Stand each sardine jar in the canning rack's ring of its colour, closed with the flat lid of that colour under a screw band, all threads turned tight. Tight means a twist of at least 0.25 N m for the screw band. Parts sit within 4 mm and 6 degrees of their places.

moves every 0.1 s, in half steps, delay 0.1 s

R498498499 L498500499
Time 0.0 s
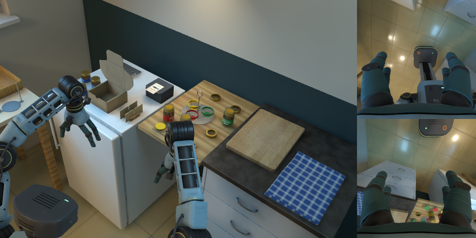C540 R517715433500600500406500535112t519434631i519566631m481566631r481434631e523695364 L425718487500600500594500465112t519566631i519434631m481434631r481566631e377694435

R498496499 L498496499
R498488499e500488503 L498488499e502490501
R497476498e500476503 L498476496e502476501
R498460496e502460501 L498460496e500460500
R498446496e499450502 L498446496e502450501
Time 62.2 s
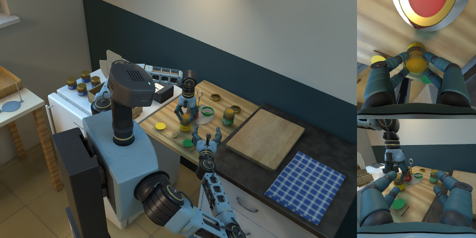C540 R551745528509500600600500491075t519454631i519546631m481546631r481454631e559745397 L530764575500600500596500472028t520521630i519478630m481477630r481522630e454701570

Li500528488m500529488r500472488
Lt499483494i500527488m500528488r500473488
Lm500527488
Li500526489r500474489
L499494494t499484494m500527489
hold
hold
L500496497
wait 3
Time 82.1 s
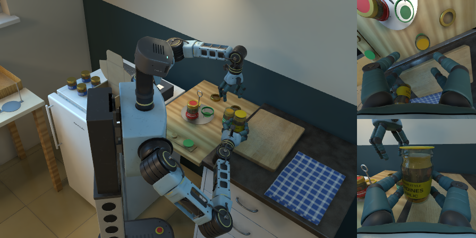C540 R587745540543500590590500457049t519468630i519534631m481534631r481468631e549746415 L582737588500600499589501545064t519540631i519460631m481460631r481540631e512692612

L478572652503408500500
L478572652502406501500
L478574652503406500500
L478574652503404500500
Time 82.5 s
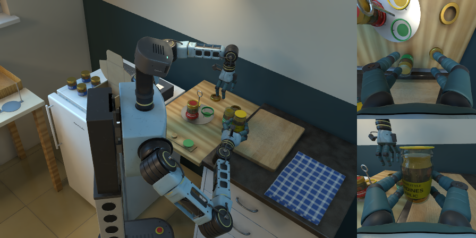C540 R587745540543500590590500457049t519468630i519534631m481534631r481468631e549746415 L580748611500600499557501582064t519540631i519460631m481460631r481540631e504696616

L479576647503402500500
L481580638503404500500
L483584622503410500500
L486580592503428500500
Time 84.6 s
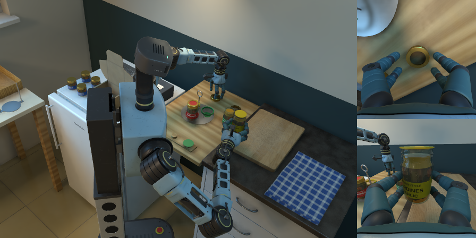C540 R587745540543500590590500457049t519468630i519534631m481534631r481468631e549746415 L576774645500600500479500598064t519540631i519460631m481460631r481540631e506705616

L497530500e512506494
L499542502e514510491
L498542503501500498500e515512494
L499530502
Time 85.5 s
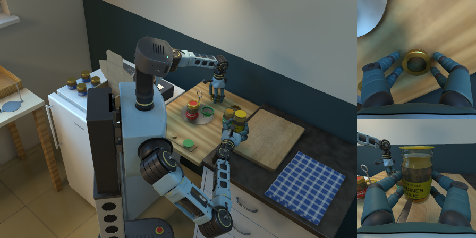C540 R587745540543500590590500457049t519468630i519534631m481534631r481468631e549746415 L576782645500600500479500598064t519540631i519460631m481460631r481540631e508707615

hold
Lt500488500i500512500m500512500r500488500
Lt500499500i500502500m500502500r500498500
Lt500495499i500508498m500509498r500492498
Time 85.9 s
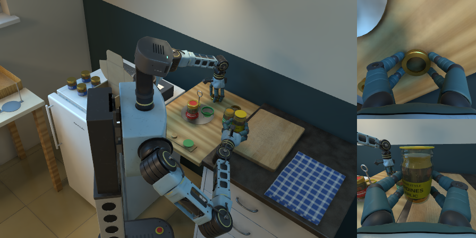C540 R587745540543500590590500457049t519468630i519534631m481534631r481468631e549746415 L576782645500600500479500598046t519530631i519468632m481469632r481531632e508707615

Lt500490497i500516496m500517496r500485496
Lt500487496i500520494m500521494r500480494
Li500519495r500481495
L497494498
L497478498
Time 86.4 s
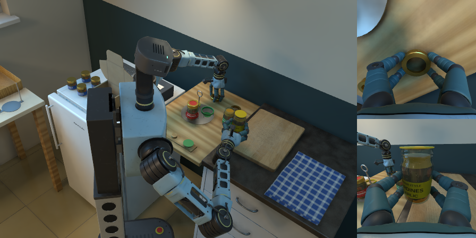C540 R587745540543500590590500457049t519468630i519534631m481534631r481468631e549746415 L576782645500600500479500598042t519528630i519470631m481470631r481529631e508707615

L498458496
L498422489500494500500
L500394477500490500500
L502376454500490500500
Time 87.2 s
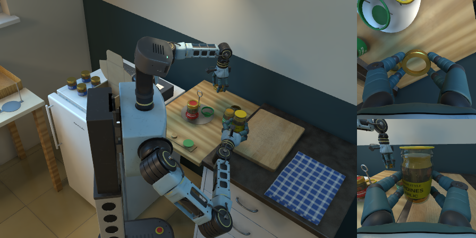C540 R587745540543500590590500457049t519468630i519534631m481534631r481468631e549746415 L577757634501600500475500597042t519528630i519470631m481470631r481529631e502700617

L514418345499510502500e513468492
L515422338499510502500e527468488
L515424334499508502500
L514424332499506502500
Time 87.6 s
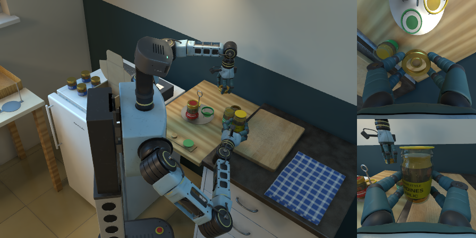C540 R587745540543500590590500457049t519468630i519534631m481534631r481468631e549746415 L580744612501600501480499598042t519528630i519470631m481470631r481529631e502695617

L515426331497506500500
L515426331
L515426331
L515426331496500499500
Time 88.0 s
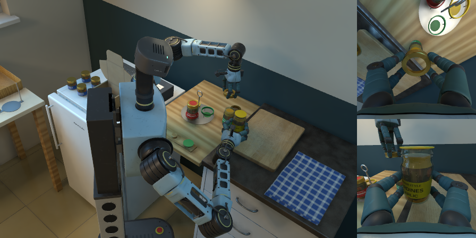C540 R587745540543500590590500457049t519468630i519534631m481534631r481468631e549746415 L582733586500600501482500598042t519528630i519470631m481470631r481529631e510691613

L514428332491498498500e572456441
L515428334487496498500
L513432340484494498500
L513446357484494498500
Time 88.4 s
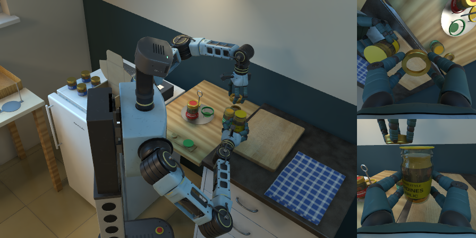C540 R587745540543500590590500457049t519468630i519534631m481534631r481468631e549746415 L585722561501600497481503598042t519528630i519470631m481470631r481529631e520684605

L509464382484494498500
L505494421484494498500
L501518456484496498500
L499534482484498495500
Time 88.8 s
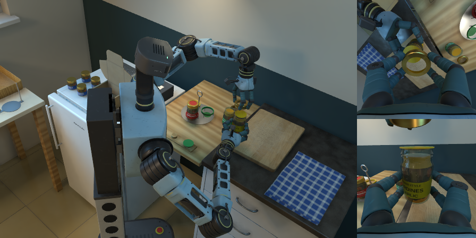C540 R587745540543500590590500457049t519468630i519534631m481534631r481468631e549746415 L587717544502599489478511597042t519528630i519470631m481470631r481529631e528681597

L498534493485498496500
L497524498490500497500
L497512498494500498500
L497504498
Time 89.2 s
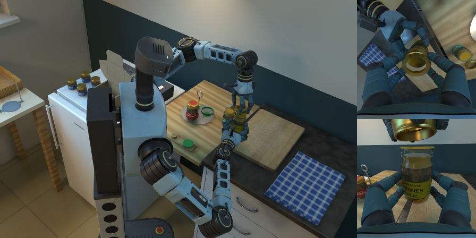C540 R587745540543500590590500457049t519468630i519534631m481534631r481468631e549746415 L587722543504598482477518596042t519528630i519470631m481470631r481529631e527684599

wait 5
L497500500
hold
hold
hold
L498506499
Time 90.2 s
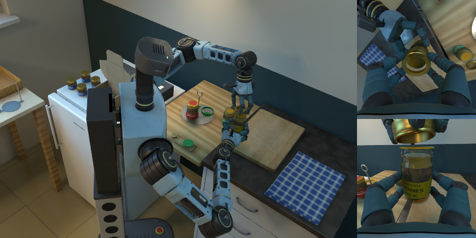C540 R587745540543500590590500457049t519468630i519534631m481534631r481468631e549746415 L587722543505598482477519596042t519528630i519470631m481470631r481529631e526685600

L498512496499500502500
L500514490
L501510486502500501500
L501506486509500502500
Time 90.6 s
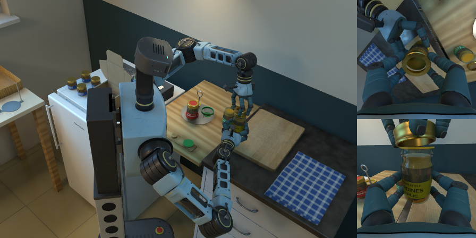C540 R587745540543500590590500457049t519468630i519534631m481534631r481468631e549746415 L587724542504598481477519595042t519528630i519470631m481470631r481529631e526685600

L501504488519500504500
L499506492526500505500
L499508494528500506500
L498510496524500505500
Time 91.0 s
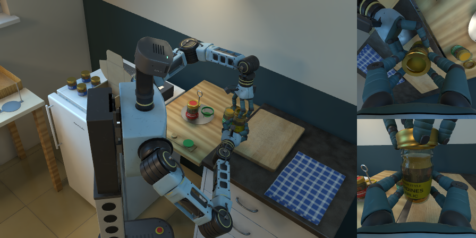C540 R587745540543500590590500457049t519469630i519534631m481534631r481468631e549746415 L588725541502600491477510597042t519528630i519470631m481470631r481529631e529684597

L497510500518500503500
hold
hold
hold
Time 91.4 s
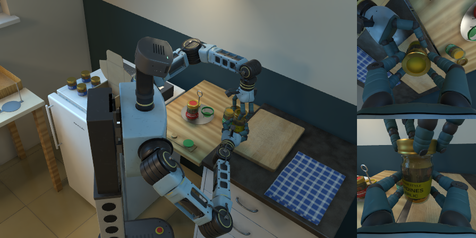C540 R587745540543500590590500457049t519469630i519534631m481534631r481468631e549746415 L588727541500600500477500597042t519528630i519471631m481470631r481529631e532682593

hold
L497500498499528502500t499490499i501518496m501518495r501483496
L497500498499558502500i501517496m501518495r501484496
L497500498500596500500t499491498i501517496m501517495r501484496
L498500499500624500500i501516496m501517496r501484496
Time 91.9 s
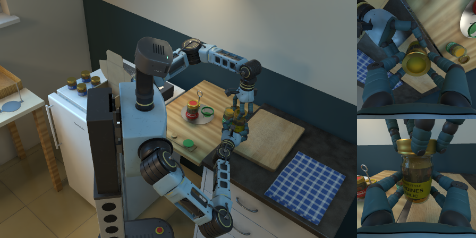C540 R587745540543500590590500457049t519468630i519534631m481534631r481468631e549746415 L587727541500600500487500599042t519529631i519471631m481471631r481529631e532683593

L497500500500640500500t500491498i501516496m501516496r501485496e503508500
L497500500500650500500i501515496m501516496r501485496
L496500499500652500500
L497500498500654500500
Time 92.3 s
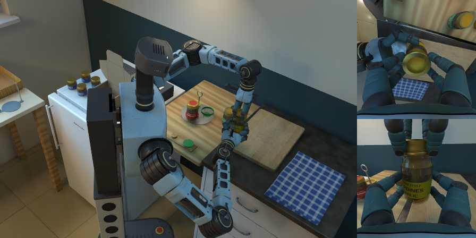C540 R587745540543500590590500457049t519468630i519534631m481534631r481468631e550746415 L588727541500600500553500585042t519529630i519471631m481471631r481530631e533684593

L497500498500654500500
L498502499500654500500
L498500499500654500500
L496500499500654500500i501515496m501516496r501485496
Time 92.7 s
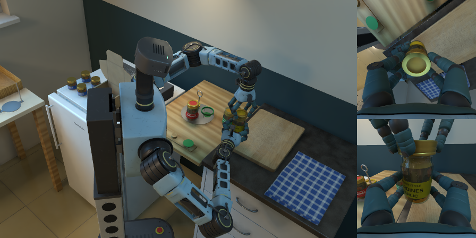C540 R587745540543500590590500457049t519468630i519534631m481534631r481468631e549746415 L588727541500600500598500519042t519529630i519471631m481471631r481530631e533686593

L496500499500654500500i501515496m501516496r501485496
L496500499500654500500i501515496m501516496r501485496e502508501
L498500499500654500500i501514496m501515496r501485496
L498500499500654500500i501514496m501515496r501485496
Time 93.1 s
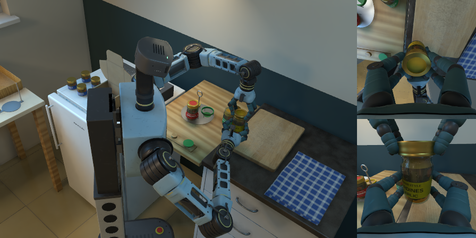C540 R587745540543500590590500457049t519468630i519534631m481534631r481468631e549746415 L587727541500600501581500441042t519529631i519471631m481471631r481530631e534688593

L498500499500654500500i501514496m501515496r501485496
L497500500500654500500i501515497m501515496r501485497
L496500499500654500500i501515497m501515496r501485497
L496500499500654500500i501514497m501515496r501485497
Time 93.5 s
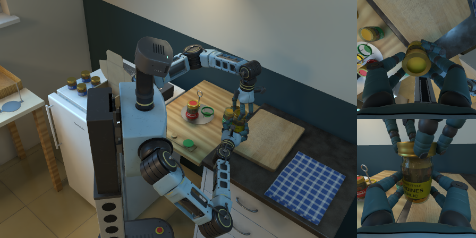C540 R587745540543500590590500457049t519468630i519534631m481534631r481468631e549745415 L588727541500600501512500401042t519529631i519471630m481471631r481530631e534690593

L496500499498654499500i501514497m501515497r501485497
L498500499500654500500i501515497m501515497r501485497
L498500499500654500500i501515497m501515497r501485497e500504500
L498500499500654500500i501515496m501515496r501485496
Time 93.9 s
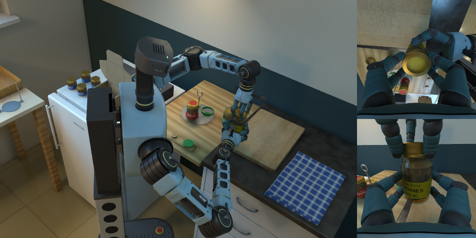C540 R587745540543500590590500457049t519468630i519534631m481534631r481468631e549745415 L587727541501600500436500423042t519529631i519471631m481471631r481530631e534692593

L496500499500654500500i501515496m501515496r501485496
L496500499500650500500i502515496m502515496r502485496
L496500499500636500500i502515497m502515497r502485497
L497500500500614500500i502515497m502515497r502485497
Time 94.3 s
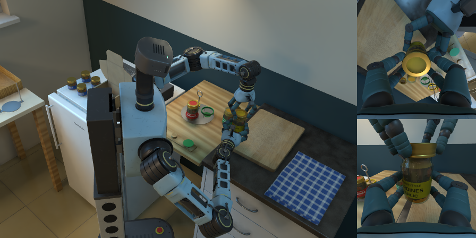C540 R587745540543500590590500457049t519468630i519534631m481534631r481468631e550745415 L587728541501600500400501494042t519529631i519471631m481471631r481530631e534692593

L498500499500576500500i502515497m502515497r502485497
Li502515496m502516496r502485497
Li502515496m502516496r502485497
L497498498500506500500i502515496m502516496r502485497
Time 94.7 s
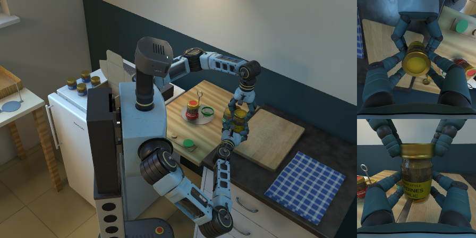C540 R587745540543500590590500457049t519468630i519534631m481534631r481468631e550745415 L588728541500600500410500543042t519529631i519471631m481470631r481530631e535693593

Li502515496m502516496r502485497
Li502515496m502516496r502485496
L497500500t499493499i501511498m501512498r501489498
Lt500498499i500504499m500504499r500496499
Lt500501500i500499500m500499500r500501500
Lt500503500i500497500m500497500r500503500
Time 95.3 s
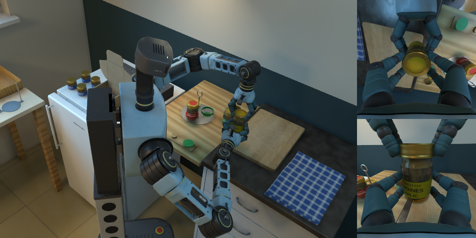C540 R587745540543500590590500457049t519468630i519534631m481534631r481468631e549746415 L587728541500600500411500545043t519529630i519470631m481470631r481530631e535693593

L498498499500496500500t500505500i500495500m500495500r500505500
L497498498500472500500t500507500i500494500m500494500r500507500
L497498498500444500500i500494500r500505500e498488499
L497498498500410500500i500497500e496474499
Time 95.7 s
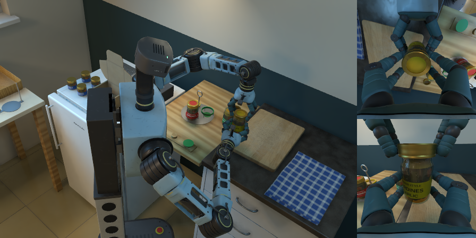C540 R587745540543500590590500457049t519468630i519534631m481534631r481468631e549745415 L588728541500600500408500539054t519535630i519465631m481465631r481536631e535693593

L497498500500386500500m500499500
L497498500500370500500
L497498500500362500500
L498500499500360500500
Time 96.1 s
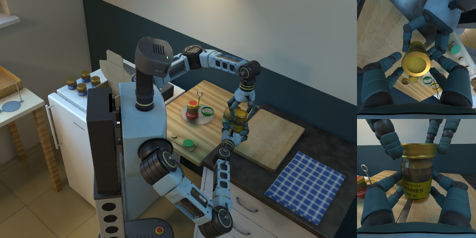C540 R587745540543500590590500457049t519468630i519534631m481534631r481468631e549746415 L587728541500600500402500482058t519537630i519463631m481463631r481537631e534690593

L498500499500360500500e500488497
L497498498500360500500
L497498498500358500500
L496498499500358500500
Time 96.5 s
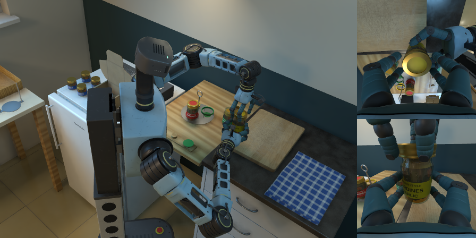C540 R587745540543500590590500457049t519468630i519534631m481534631r481468631e549746415 L588728541500600500441500420058t519537630i519463631m481463631r481537631e533688593

L496498499500358500500
L497498500501360498500
L498498499501360498500e497484498
L498498499500360500500
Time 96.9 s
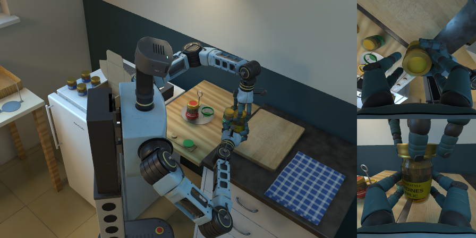C540 R587745540543500590590500457049t519468630i519534631m481534631r481468631e549746415 L587728541500600500512500401058t519537630i519463631m481463631r481537631e533687594

L497500498500360500500
L497498498500370500500
L497500498500384500500
L497498498500420500500
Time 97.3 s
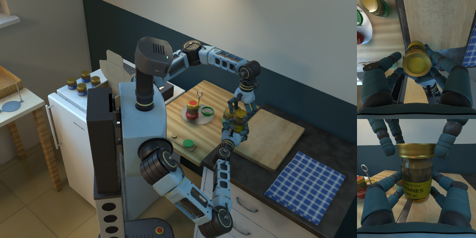C540 R587745540543500590590500457049t519468630i519534631m481534631r481468631e549746415 L587728541500600500575500434058t519537630i519463631m481463631r481537631e532685593

L498498499500454500500
hold
hold
hold
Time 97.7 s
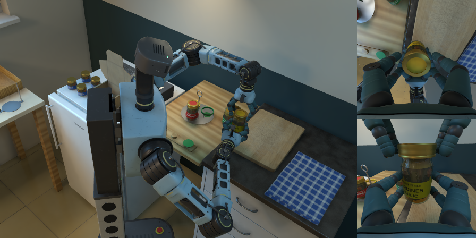C540 R587745540543500590590500457049t519468630i519534631m481534631r481468631e549746415 L588728541500600500590500456058t519537630i519463631m481463631r481537631e532684593

hold
Lt500494500i500506500m500506500r500494500
L496498499500504500500t500488500i500512500m500512500r500488500
L496500499500528500500t500488500i500512500m500512500r500488500
L496500499500556500500t500499500i500502500m500502500r500498500
